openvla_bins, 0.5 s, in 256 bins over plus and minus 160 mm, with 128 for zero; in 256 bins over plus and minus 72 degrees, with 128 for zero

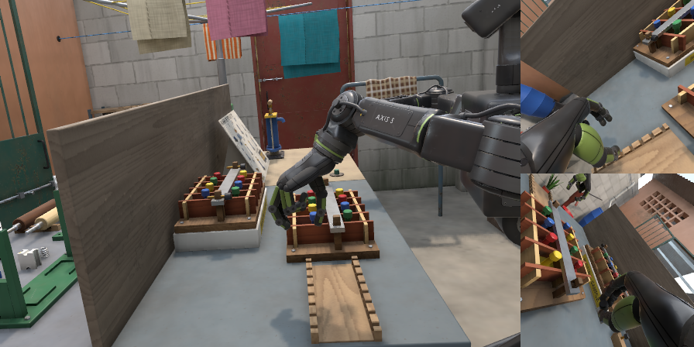R 192 -34 1337, -41 88 23, -72 -16 -68, 11, tips 15 34 124, 24 61 125, 6 60 126, -10 43 56, -22 42 51. L 79 89 805, 10 97 24, 99 -8 -10, 44, tips 15 -17 125, 24 -77 126, 6 -76 125, -10 -40 66, -21 -40 59. Base. Camera 436, -9 -97 -24

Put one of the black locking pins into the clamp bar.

186 147 80 150 70 143 0 128 128 128 128 128 128 128 128 128 128 128 128 128 128 128 129 128 128 128 128 128 118 128 128 128 128 128 128 128 128 128 128 128 128 128 128 128 128 128 128
